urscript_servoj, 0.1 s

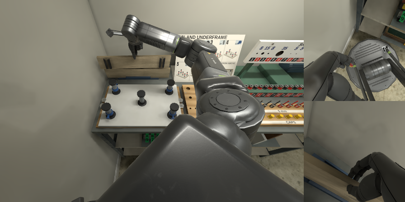R joints 69 57 -60 88 42 -87 68, 558 -438 1009, 0 0 -100, 71 -70 0, 11, tips 14 32 124, 24 57 125, 6 58 125, -10 42 56, -22 41 51. L joints -35 10 -4 140 22 -102 28, 101 145 789, -61 -35 -71, -75 -2 66, 96, tips 15 12 123, 21 -106 124, 4 -106 125, -13 -107 122, -28 -104 102. Torso joints 336. Base. Head -46 54. Camera 48 -55 1417, 40 -42 -82, -72 -69 1
servoj([1.1991, 0.9929, -1.0434, 1.5294, 0.7405, -1.5225, 1.1942]) # right
rq_move(227) # right
set_thumb([0.014, 0.032, 0.124]) # right
set_index([0.024, 0.057, 0.125]) # right
set_middle([0.006, 0.058, 0.125]) # right
set_ring([-0.010, 0.042, 0.056]) # right
set_little([-0.022, 0.041, 0.051]) # right
servoj([-0.6044, 0.1793, -0.0693, 2.4377, 0.3893, -1.7759, 0.4955]) # left
rq_move(0) # left
set_thumb([0.015, 0.012, 0.123]) # left
set_index([0.021, -0.106, 0.124]) # left
set_middle([0.004, -0.106, 0.125]) # left
set_ring([-0.013, -0.107, 0.122]) # left
set_little([-0.028, -0.104, 0.102]) # left
set_torso([0.336])
set_base([0.000, 0.000, 0.0000])
set_head([-0.8031, 0.9419])

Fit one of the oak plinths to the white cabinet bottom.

servoj([1.1770, 1.0235, -1.0346, 1.6472, 0.7506, -1.5938, 1.2628]) # right
rq_move(255) # right
set_thumb([0.017, 0.053, 0.117]) # right
set_index([0.022, 0.048, 0.121]) # right
set_middle([0.005, 0.047, 0.120]) # right
set_little([-0.021, 0.041, 0.051]) # right
servoj([-0.6053, 0.1792, -0.0696, 2.4379, 0.3885, -1.7748, 0.4954]) # left
set_base([0.000, 0.000, 0.0001])
set_head([-0.8007, 0.9393])
